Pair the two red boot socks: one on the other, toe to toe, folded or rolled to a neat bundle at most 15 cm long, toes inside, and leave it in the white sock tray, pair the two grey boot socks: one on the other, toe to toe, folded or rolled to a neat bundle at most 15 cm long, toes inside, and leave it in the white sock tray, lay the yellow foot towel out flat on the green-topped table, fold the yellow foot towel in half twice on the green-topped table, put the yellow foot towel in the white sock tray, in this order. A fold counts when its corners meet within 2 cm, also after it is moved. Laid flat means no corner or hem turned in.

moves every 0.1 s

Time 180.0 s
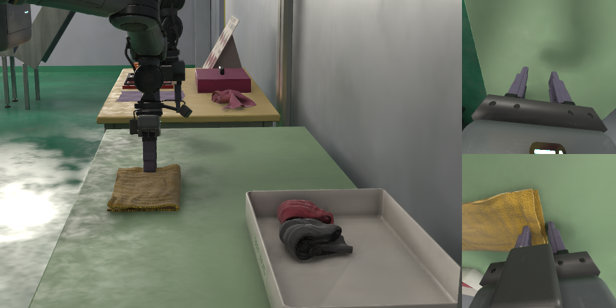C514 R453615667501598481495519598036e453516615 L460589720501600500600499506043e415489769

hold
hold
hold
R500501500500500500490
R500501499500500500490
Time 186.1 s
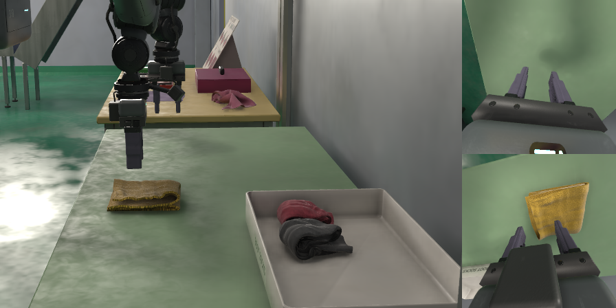C514 R453593600501600500493500600062e458496533 L460589720500600500600500506043e415488769

R500505515497500501500e512490529
R502509527495500500500e517497547
R501512536493500499500e518498565
R501513542491499499500e515496576
R501515543491500499500e508502574
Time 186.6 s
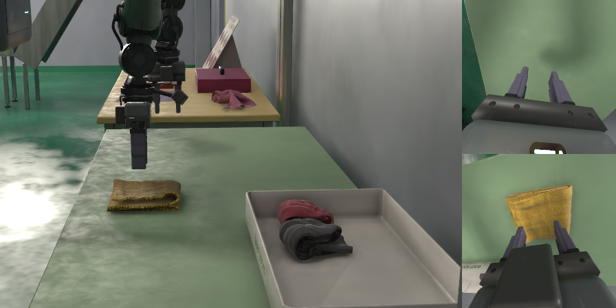C514 R453598613501600490493510599059e466493562 L460590720501600500600499506043e415489769

R501516537492500499500e501501566
R501518526494500500500e496504552
R501519513497500500500e496510529
R500521502499500500500
R500520497
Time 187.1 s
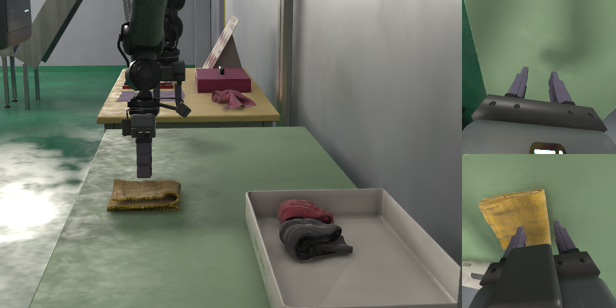C514 R454609628501598479493521597059e466498585 L460589720501600500600499506043e415488769

R500518496e501517499
R501514497e500514498
R500508497500500500490e500508498
R501503496e500504498
R500503493500500500480e501502494
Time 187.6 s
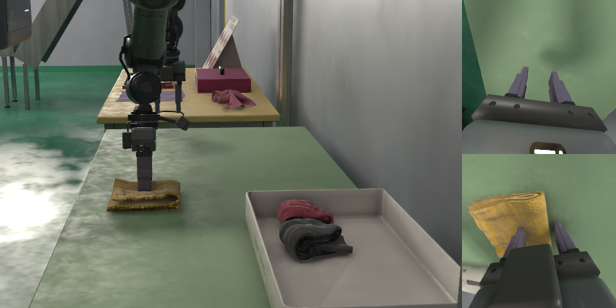C514 R454615627501598479493521598059e466503584 L460589720500600500600500506043e415488769

R500503490
R501503488499500500472
R500502491
R500503493500500500490
R500503491500500500490
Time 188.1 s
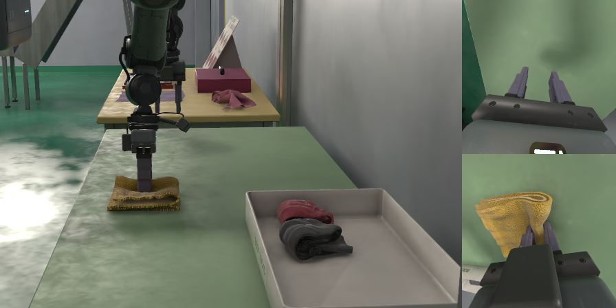C514 R455615623501598478493522597023e466502581 L460589720501600500600499506043e415489769

R500503491500500500490
R500504493500500500490
R499504496500500500493
R499504497500500500493
R499505498500500500494
R499505498500500500494
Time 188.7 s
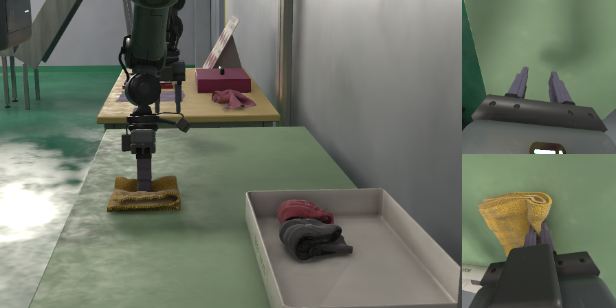C514 R455614620502598478493522597011e466502579 L460589720501600500600499506043e415489769

R500505498500500500495
hold
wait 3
R500499496
R500491493499500500500
R501479488497500500500
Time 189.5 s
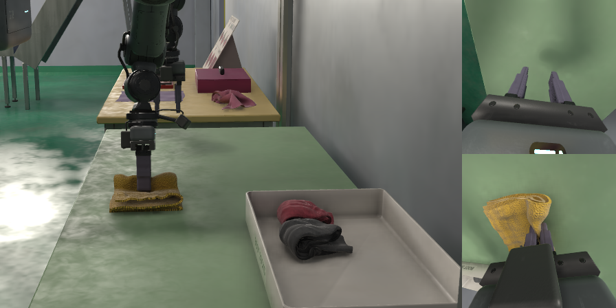C514 R455611618502597477493523597010e467500578 L460589720500600500600500506043e415489769

R501468485496500500500e500472493
R502462483495500500500e497459499
R502460482495500500500e495456498
R501458484496500500500e492454496
R501459485497500500500e490457493
